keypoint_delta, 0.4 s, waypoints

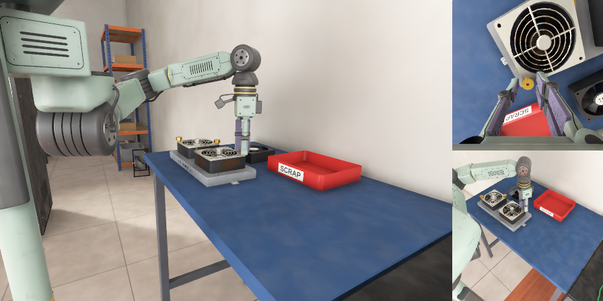R 53 164 714, 0 100 0, -6 0 100, 32. Base. Camera 255, 0 24 97, 100 -1 0

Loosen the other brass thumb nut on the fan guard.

R500502500499500520501500480 B500500500
